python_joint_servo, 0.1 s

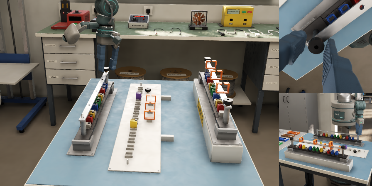R joints -42 55 97 0 34 -94, 436 365 110, -8 -7 -99, -69 -71 10, 32. Torso joints 411. Base. Camera 875 -800 504, -22 90 -38, 97 24 1
arm.servo_j([-0.733, 0.965, 1.687, -0.001, 0.590, -1.638])
arm.gripper.move(0.032)
torso.move(0.411)
base.move(0.000, 0.000, 0.000)

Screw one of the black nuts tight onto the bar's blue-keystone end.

arm.servo_j([-0.748, 0.968, 1.684, -0.112, 0.588, -2.052])
